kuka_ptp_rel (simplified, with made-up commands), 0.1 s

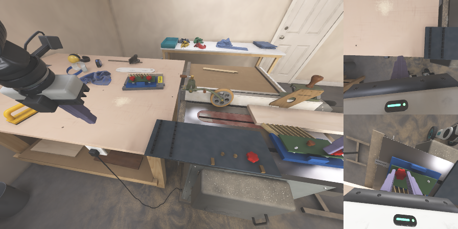R joints 35 86 -30 77 86 -95 167, 373 -627 980, 0 0 -100, -2 100 0, 38. L joints 97 64 -70 127 92 -101 63, 408 260 1114, 31 0 -95, 0 -100 0, 0. Torso joints 407. Base. Head 0 44. Camera 152 -1 1380, 72 0 -69, 0 -100 0

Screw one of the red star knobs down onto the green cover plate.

R: PTP_REL {A1 0.26, A2 -0.20, A3 0.16, A4 -0.19, A5 -0.26, A6 -0.42, A7 -2.98}
R: GRIP(48.4)
L: PTP_REL {A1 0.08, A2 -0.02, A3 0.06, A4 0.00, A5 0.10, A6 -0.07, A7 0.03}
L: GRIP(0.4)
